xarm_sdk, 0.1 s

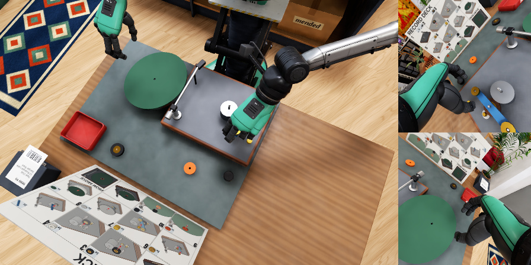R 442 -231 1050, 0 0 -100, 100 -8 0, 50, tips 15 14 124, 24 79 125, 6 79 125, -10 40 66, -22 39 60. L 525 147 981, 1 -1 -100, -92 38 -1, 59, tips 15 -10 124, 23 -84 125, 6 -83 125, -10 -40 66, -21 -39 60. Base. Camera 745 163 1588, -25 -18 -95, -40 92 -6
right.set_servo_cartesian([441.6, -230.5, 1049.7, 179.8, 0.2, 85.4])
right.set_gripper_position(441)
right.move_thumb(15.3, 14.5, 124.4)
right.move_index(23.8, 79.3, 125.1)
right.move_middle(6.1, 79.2, 125.4)
right.move_ring(-9.7, 40.2, 66.0)
right.move_little(-21.5, 39.3, 59.8)
left.set_servo_cartesian([525.5, 147.5, 981.0, -179.3, -0.1, -112.5])
left.set_gripper_position(521)
left.move_thumb(15.0, -9.8, 124.4)
left.move_index(23.3, -84.2, 125.4)
left.move_middle(6.0, -83.2, 125.1)
left.move_ring(-10.0, -40.1, 65.7)
left.move_little(-21.1, -38.7, 59.8)
base.move(0.0, 0.0, 0.0)

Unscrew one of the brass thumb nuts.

right.set_servo_cartesian([441.6, -230.6, 1049.7, 179.8, 0.2, 85.4])
right.set_gripper_position(442)
right.move_thumb(15.4, 14.1, 124.4)
right.move_index(23.8, 79.5, 125.1)
right.move_middle(6.1, 79.4, 125.4)
right.move_ring(-9.8, 40.2, 66.1)
right.move_little(-21.3, 39.3, 59.9)
left.set_servo_cartesian([525.6, 144.7, 972.0, -179.3, -0.8, -112.5])
left.set_gripper_position(366)
left.move_thumb(15.0, -18.9, 124.4)
left.move_index(23.3, -76.4, 125.4)
left.move_middle(6.0, -76.2, 125.1)
left.move_ring(-10.0, -40.2, 65.5)
left.move_little(-20.8, -38.7, 59.8)
base.move(0.0, -0.1, 0.0)
